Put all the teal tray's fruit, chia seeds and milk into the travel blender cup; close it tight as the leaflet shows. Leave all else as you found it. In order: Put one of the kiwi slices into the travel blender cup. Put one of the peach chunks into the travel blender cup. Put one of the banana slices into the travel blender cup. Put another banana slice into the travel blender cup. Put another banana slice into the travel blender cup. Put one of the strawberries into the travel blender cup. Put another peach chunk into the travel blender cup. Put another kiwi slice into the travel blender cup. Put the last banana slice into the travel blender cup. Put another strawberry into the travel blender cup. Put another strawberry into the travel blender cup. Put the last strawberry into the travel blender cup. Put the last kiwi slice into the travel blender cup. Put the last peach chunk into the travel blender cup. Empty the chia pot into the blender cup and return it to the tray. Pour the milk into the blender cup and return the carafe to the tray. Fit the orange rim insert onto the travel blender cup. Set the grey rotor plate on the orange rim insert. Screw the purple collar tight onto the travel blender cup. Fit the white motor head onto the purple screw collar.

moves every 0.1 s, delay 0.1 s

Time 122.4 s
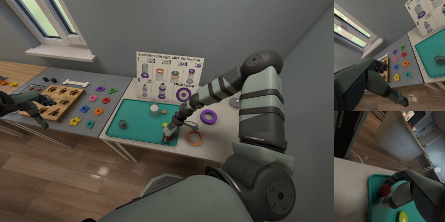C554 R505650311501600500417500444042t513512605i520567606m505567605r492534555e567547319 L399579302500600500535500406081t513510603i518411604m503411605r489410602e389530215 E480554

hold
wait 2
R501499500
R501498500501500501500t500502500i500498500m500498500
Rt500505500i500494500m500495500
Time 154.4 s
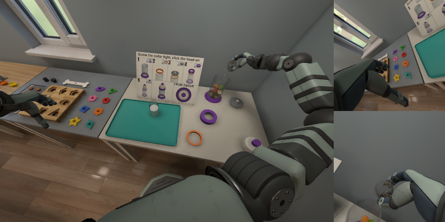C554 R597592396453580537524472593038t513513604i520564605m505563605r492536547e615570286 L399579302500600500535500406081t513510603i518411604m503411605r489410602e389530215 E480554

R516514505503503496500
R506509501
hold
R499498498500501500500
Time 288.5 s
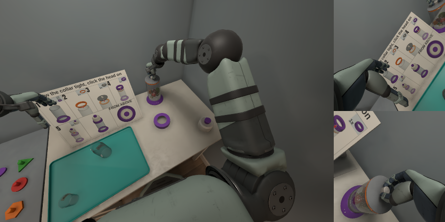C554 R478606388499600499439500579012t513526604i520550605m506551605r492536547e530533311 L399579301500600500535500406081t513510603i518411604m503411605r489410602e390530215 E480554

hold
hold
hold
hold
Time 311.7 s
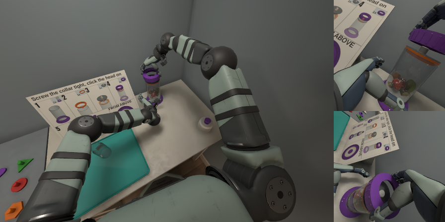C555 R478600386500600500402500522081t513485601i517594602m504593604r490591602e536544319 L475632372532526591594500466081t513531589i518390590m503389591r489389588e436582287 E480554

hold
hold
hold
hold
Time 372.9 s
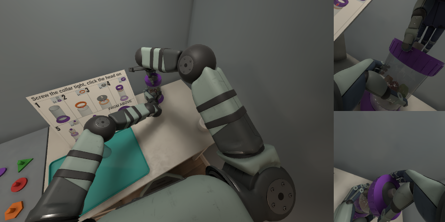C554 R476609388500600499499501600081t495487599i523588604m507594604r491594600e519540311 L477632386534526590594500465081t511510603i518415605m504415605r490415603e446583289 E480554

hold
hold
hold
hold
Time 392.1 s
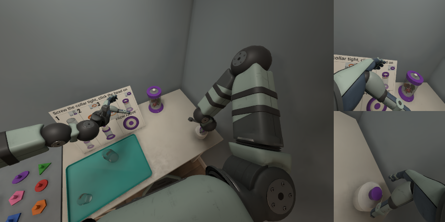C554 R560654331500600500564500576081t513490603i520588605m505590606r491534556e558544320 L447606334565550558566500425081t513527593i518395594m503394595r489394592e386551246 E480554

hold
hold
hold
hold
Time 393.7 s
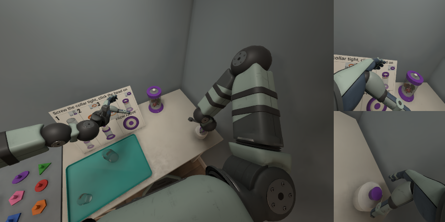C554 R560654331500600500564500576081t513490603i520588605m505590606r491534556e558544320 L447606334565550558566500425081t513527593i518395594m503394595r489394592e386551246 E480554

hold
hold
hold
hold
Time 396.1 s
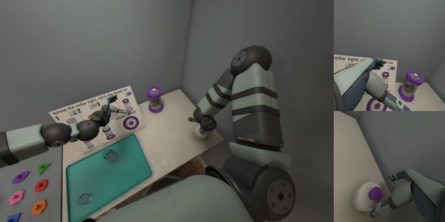C554 R560654331500600500564500576081t513490603i520588605m505590606r491534556e558544320 L447605334565550558566500425081t513527593i518395594m503394595r489394592e386551246 E480554

R497512499500501500500t500509501i500490500m500490500
R497514499t500511501i500493499m500489500
R499515499t500511500m500489500
R500513498t500510500i500496499m500490500
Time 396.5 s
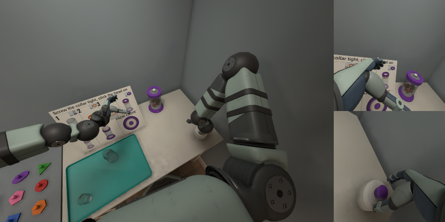C554 R558660331500600500565500576065t513500605i520576606m505578606r491534556e555550322 L447606334565550558566500425081t513527593i518395594m503394595r489394592e386551246 E480554

R500510498t500503500i500496500m500495500
R500507499t500503500i500495500m500497500
Rt500503500i500499500m500498500
Rt500511499i500496500m500495499r500500498
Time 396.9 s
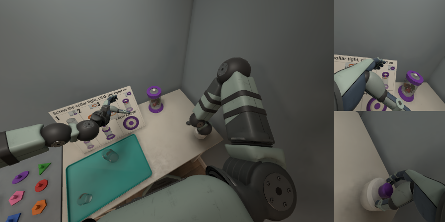C554 R558664331500600500565500576052t513506605i520571605m505571606r491534556e553554324 L447605334565550558566500425081t513527593i518395594m503394595r489394592e386551246 E480554

Rt500501500i500498500m500498500r501500500
Rt500502500i500494500m500495500r500500501
Rt500502500i500493500m500493500r500500501
Rt500507500i500490500m500490500
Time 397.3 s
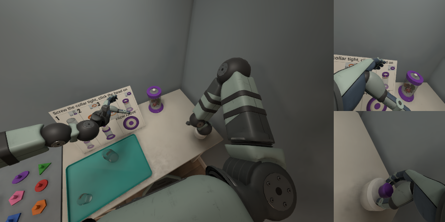C554 R558664331500600500565500576044t513511605i520567605m505567605r492534556e553555324 L447605334565550558566500425081t513527593i518395594m503394595r489394592e386551246 E480554

Rt500510500i500489500m500489500
Rt500511500i500488500m500490500
Ri500494500m500500499
Rt500506498i500497499m500497498
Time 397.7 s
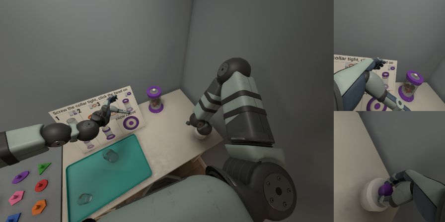C554 R558664331500600500565500576028t513517605i520557606m505558606r492534556e553555324 L447606334565550558566500425081t513527593i518395594m503394595r489394592e386551246 E480554

Rt501515496i499494498m500493497r500500497
Rt502523493i498489496m499488496
hold
Rt502524493i498487496m499487496r500500498
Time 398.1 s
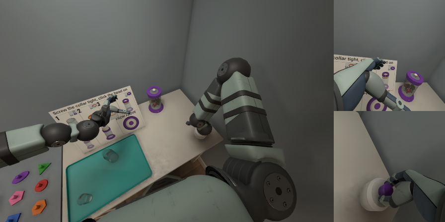C554 R558664330500600500565500576026t513518604i520557606m505558605r492534553e553555324 L447606334565550558566500425081t513527593i518395594m503394595r489394592e386551246 E480554

Rr500500498
Rr500500498
hold
Ri499488497r500500498
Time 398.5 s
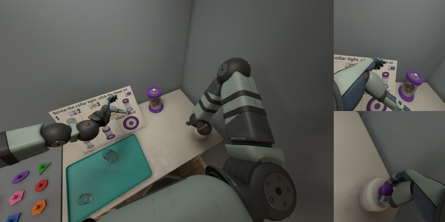C554 R558664331500600500565500576026t513518605i520556605m504557605r492534551e553555324 L447605334565550558566500425081t513527593i518395594m503394595r489394592e386551246 E480554

hold
hold
Rr500501498
hold
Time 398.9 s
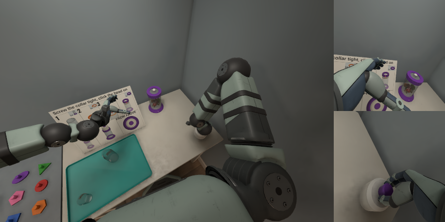C554 R558664331500600500565500576026t513518605i520556606m504557605r492534549e553555324 L447605334565550558566500425081t513527593i518395594m503394595r489394592e386551246 E480554

hold
hold
Rr500501499
hold
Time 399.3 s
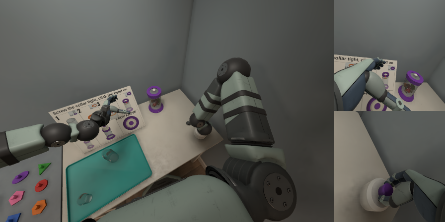C554 R558664331500600500565500576026t513518605i520556606m504557605r492535548e553555324 L447605334565550558566500425081t513527593i518395594m503394595r489394592e386551246 E480554

hold
hold
hold
hold
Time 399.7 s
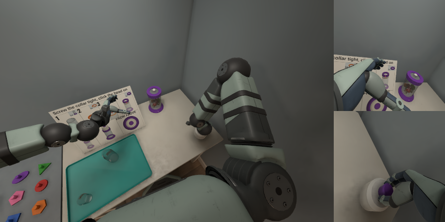C554 R558664331500600500565500576026t513518605i520556606m504557605r492536547e553555324 L447606334565550558566500425081t513527593i518395594m503394595r489394592e386551246 E480554

hold
hold
hold
hold
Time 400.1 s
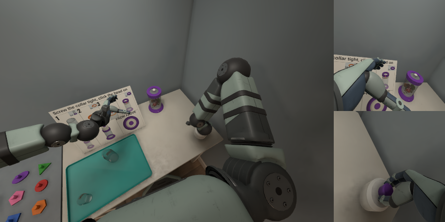C554 R558664331500600500565500576026t513518605i520556606m504557605r492536547e553555324 L447606334565550558566500425081t513527593i518395594m503394595r489394592e386551246 E480554

hold
hold
hold
hold
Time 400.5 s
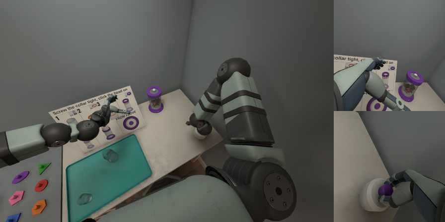C554 R558664331500600500565500576026t513518605i520556606m504557605r492536547e553555324 L447606334565550558566500425081t513527593i518395594m503394595r489394592e386551246 E480554

hold
hold
hold
hold
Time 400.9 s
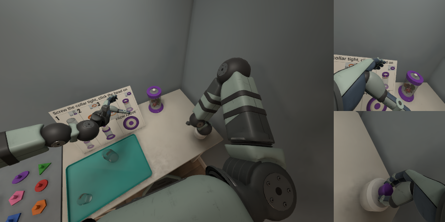C554 R558664331500600500565500576026t513518605i520556606m504557605r492536547e553555324 L447606334565550558566500425081t513527593i518395594m503394595r489394592e386551246 E480554

hold
hold
hold
hold
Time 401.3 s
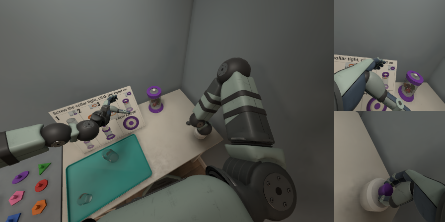C554 R558664331500600500565500576026t513518605i520556606m504557605r492536547e553555324 L447606334565550558566500425081t513527593i518395594m503394595r489394592e386551246 E480554

hold
hold
hold
hold
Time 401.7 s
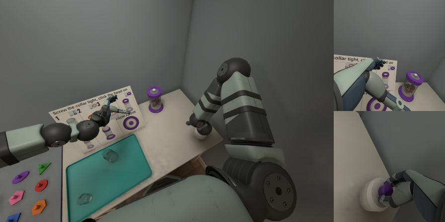C554 R558664331500600500565500576026t513518605i520556606m504557605r492536547e553555324 L447606334565550558566500425081t513527593i518395594m503394595r489394592e386551246 E480554

Ri498488496m501489496
hold
hold
R499488499501496500500
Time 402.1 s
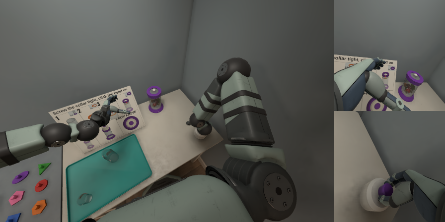C554 R558664331500600500565500576026t513518605i520556605m506557606r492536547e553555324 L447605334565550558566500425081t513527593i518395594m503394595r489394592e386551246 E480554

R498475501501492500500
R492463505500488500500e521463485
R486454508500485500500
R480453513500485500500
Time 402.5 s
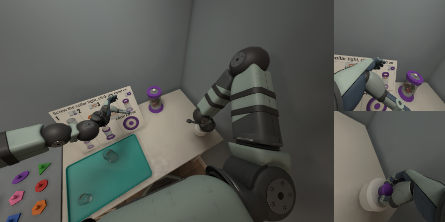C554 R556652332500600500554500584026t513518605i520556605m506557606r492536547e558545320 L447606334565550558566500425081t513527593i518395594m503394595r489394592e386551245 E480554

R475455517500486500500
R470457520500487500500
R469461521500488500500
R467462523500488500500
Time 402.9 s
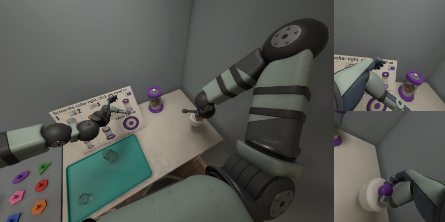C554 R544633341500600500535500594026t513518605i520556605m506557606r492536547e564528308 L447606334565550558566500425081t513527593i518395594m503394595r489394592e385551246 E480554

R466465523500488500500e499488488
R464466524501488500500
R464470525500487500500
R462473527500486500500
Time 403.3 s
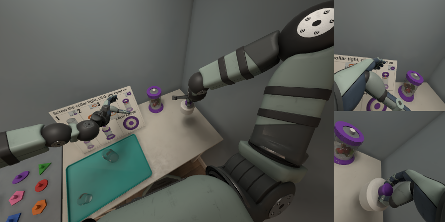C554 R529618352500600500517500599026t513518605i520556605m506557606r492536547e564521302 L447606334565550558566500425081t513527593i518395594m503394595r489394592e385551246 E480554

R461477528501486500500
R459481529501486501500
R457485529500485501500
R457492529500485500500
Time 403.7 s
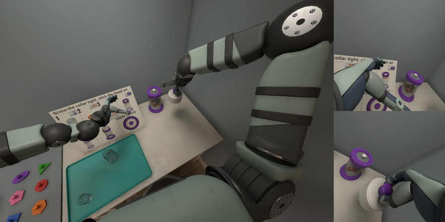C554 R511609365500600500495500600026t513518605i520556605m506557606r492536547e557520303 L447606334565550558567500425081t513527593i518395594m503394595r489394592e386551246 E480554

R457497530501486500500
R457501531501488501500
R457504531500489501500
R459508529500489500500
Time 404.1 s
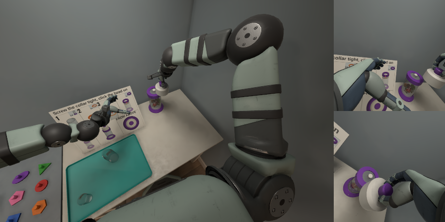C554 R491609378500600500475500597026t513518605i520556605m506557606r492536547e544526309 L447606334565550558567500425081t513527593i518395594m503394595r489394592e386551246 E480554

R463510526501488500500
R476509517501488501500
R490507508501490501500
R499503502
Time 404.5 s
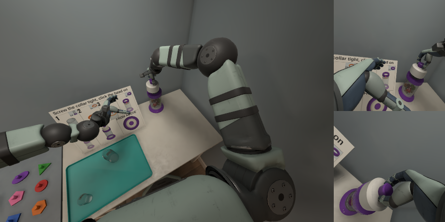C555 R478614388500600500458500591026t513518605i520556605m506557606r492536547e532538314 L447606334565550558567500425081t513527593i518395594m503394595r489394592e386551245 E480554

hold
R501498499
hold
Rt503524492i497488496
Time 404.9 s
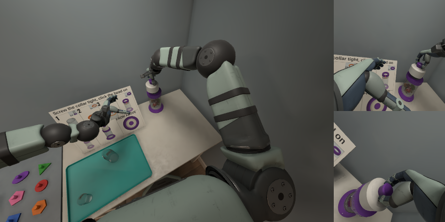C554 R477614389500600500456500590026t513518605i520556605m506557606r492536547e531539315 L447606334565550558566500425081t513527593i518395594m503394595r489394592e386551245 E480554

R501499499
hold
hold
hold
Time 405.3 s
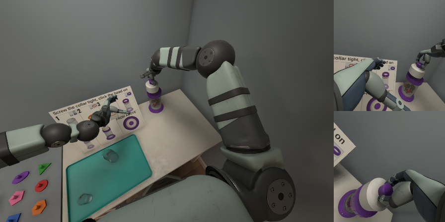C554 R477614388500600500456500590026t514518604i519557605m506557606r492536547e531540315 L447606334565550558566500425081t513527593i518395594m503394595r489394592e386551245 E480554

hold
R502498498
hold
hold
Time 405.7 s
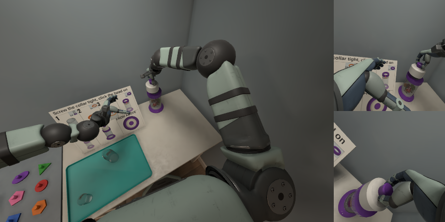C554 R477614388500600500456500590026t514518604i519557605m506557606r492536547e532539315 L447606334565550558566500425081t513527593i518395594m503394595r489394592e386551245 E480554

hold
hold
hold
hold
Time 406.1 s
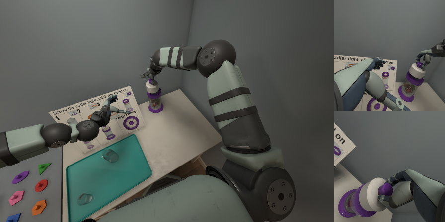C554 R477614388500600500456500590026t514518604i519557605m506557606r492536547e532539315 L447606334565550558566500425081t513527593i518395594m503394595r489394592e386551245 E480554

hold
Rt501524493
hold
hold
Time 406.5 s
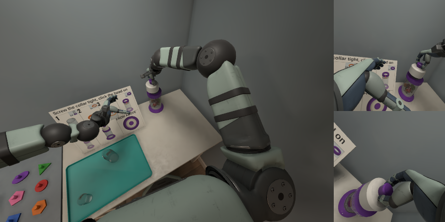C554 R477614388500600500456500590026t514518604i519557605m506557606r492536547e532539315 L447606334565550558566500425081t513527593i518395594m503394595r489394592e386551245 E480554

hold
hold
hold
hold
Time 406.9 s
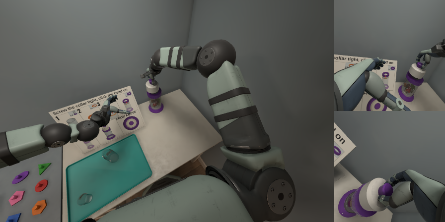C554 R477614388500600500456500590026t514518604i519557605m506557606r492536547e532539315 L447606334565550558566500425081t513527593i518395594m503394595r489394592e386551245 E480554

hold
hold
Rt500524493i499488496
hold
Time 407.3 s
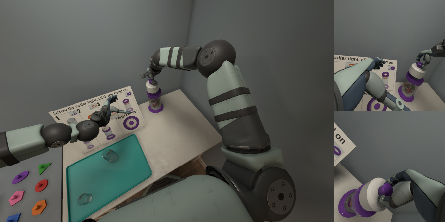C554 R477614388500600500456500590026t514518604i519557605m506557606r492536547e532539315 L447606334565550558566500425081t513527593i518395594m503394595r489394592e386551245 E480554

hold
hold
hold
hold
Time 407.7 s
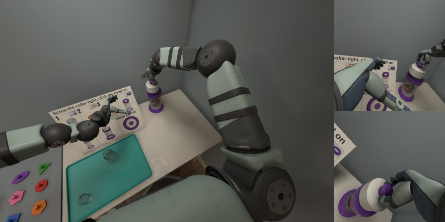C554 R477614388500600500456500590026t512518604i519556605m506557606r492536547e532539315 L447606334565550558566500425081t513527593i518395594m503394595r489394592e386551245 E480554

hold
hold
hold
hold
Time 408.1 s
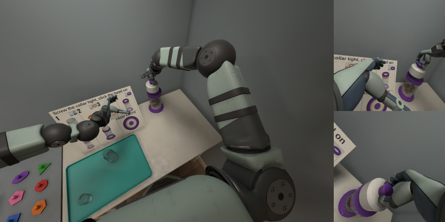C554 R477614388500600500456500590026t512518604i519556605m506557606r492536547e532539315 L447606334565550558566500425081t513527593i518395594m503394595r489394592e386551245 E480554

hold
hold
hold
hold
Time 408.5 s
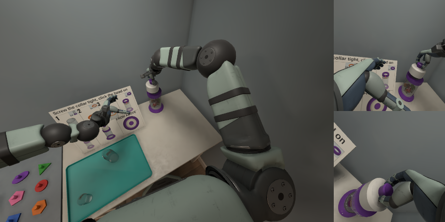C554 R477614388500600500456500590026t512518604i519556605m506557606r492536547e532539315 L447606334565550558566500425081t513527593i518395594m503394595r489394592e386551245 E480554

hold
hold
hold
hold
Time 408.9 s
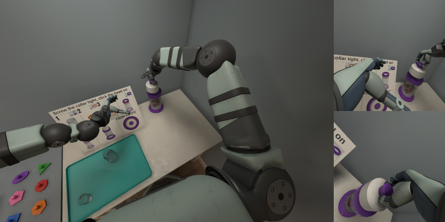C554 R477614388500600500456500590026t512518604i519556605m506557606r492536547e532539315 L447606334565550558566500425081t513527593i518395594m503394595r489394592e386551245 E480554

Rt503524493
hold
hold
hold
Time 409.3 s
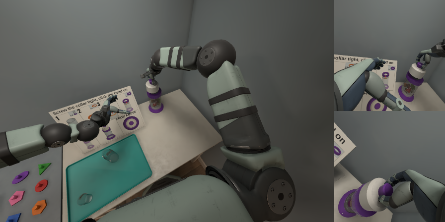C554 R477614388500600500456500590026t513518604i519556605m506557606r492536547e532539315 L447606334565550558566500425081t513527593i518395594m503394595r489394592e386551245 E480554

hold
hold
hold
hold
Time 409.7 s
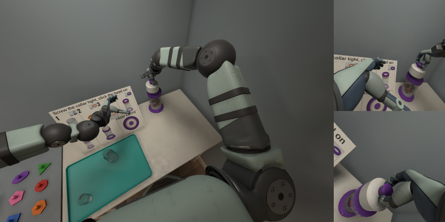C554 R477614388500600500456500590026t513518604i519556605m506557606r492536547e532539315 L447606334565550558566500425081t513527593i518395594m503394595r489394592e386551245 E480554

hold
hold
hold
hold
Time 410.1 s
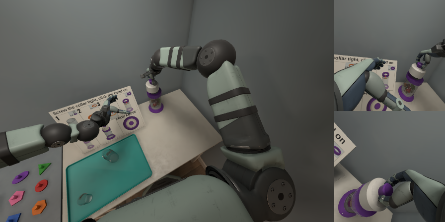C554 R477614388500600500456500590026t513518604i519556605m506557606r492536547e532539315 L447606334565550558566500425081t513527593i518395594m503394595r489394592e386551245 E480554

hold
hold
hold
hold
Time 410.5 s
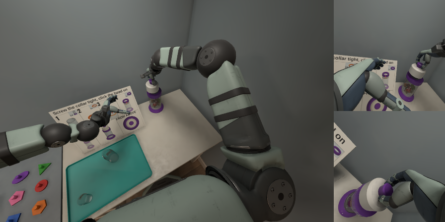C554 R477614388500600500456500590026t513518604i519556605m506557606r492536547e532539315 L447606334565550558566500425081t513527593i518395594m503394595r489394592e386551245 E480554

hold
hold
hold
hold
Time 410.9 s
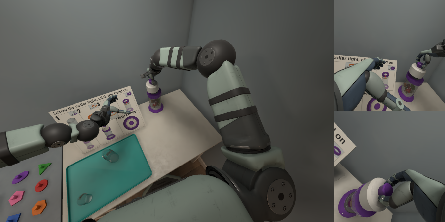C554 R477614388500600500456500590026t513518604i519556605m506557606r492536547e532539315 L447606334565550558566500425081t513527593i518395594m503394595r489394592e386551245 E480554

hold
hold
hold
hold
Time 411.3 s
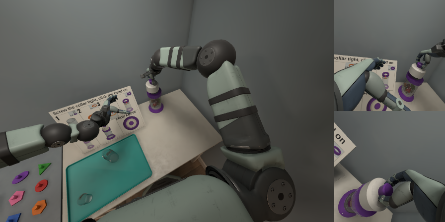C554 R477614388500600500456500590026t513518604i519556605m506557606r492536547e532539315 L447606334565550558566500425081t513527593i518395594m503394595r489394592e386551245 E480554

hold
hold
hold
hold
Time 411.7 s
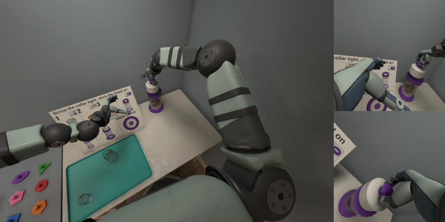C554 R477614388500600500456500590026t513518604i519556605m506557606r492536547e532539315 L447606334565550558566500425081t513527593i518395594m503394595r489394592e386551245 E480554

hold
R502498499
R504499500500500499500
R505499501501500498500
